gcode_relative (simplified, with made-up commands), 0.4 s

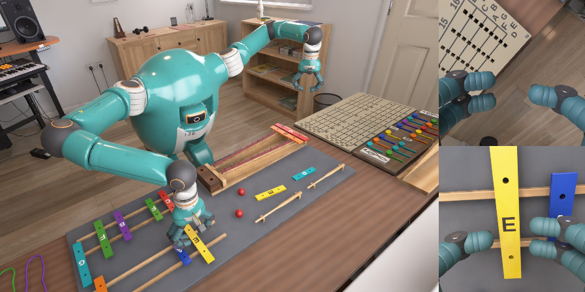R 531 -308 38, 0 0 -100, -10 -100 0, 31, tips 0 -25 129, 12 24 131, -12 23 131. L 339 469 173, 0 0 -100, -84 -54 0, 28, tips 0 23 129, 12 -22 130, -12 -22 130. Base. Camera 956 -511 662, -66 49 -57, 64 77 -7

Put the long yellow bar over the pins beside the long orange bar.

T1 G91 G1 X3.5 Y1.3 Z-15.1 A0.0 B0.0 C0.0 S21.6
T1 M100 (thumb) 0.0 6.1 -0.1
T1 M100 (index) 0.0 -5.1 0.1
T1 M100 (middle) 0.0 -5.5 0.1
